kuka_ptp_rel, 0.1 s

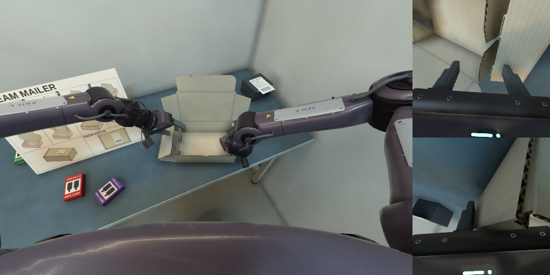R joints 89 29 -122 108 -49 -53 135, 525 -114 838, 69 -6 -72, -28 89 -35, 22. L joints 92 56 -114 107 -32 2 143, 517 126 885, 30 -52 -80, 1 84 -54, 72. Torso joints 720. Base. Head 0 56. Camera 119 0 1419, 56 0 -83, 0 -100 0

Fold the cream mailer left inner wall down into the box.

R: GRIP(16.7)
L: PTP_REL {A1 -0.61, A2 -1.72, A3 0.10, A4 -0.50, A5 0.19, A6 -1.86, A7 0.19}
L: GRIP(72.0)
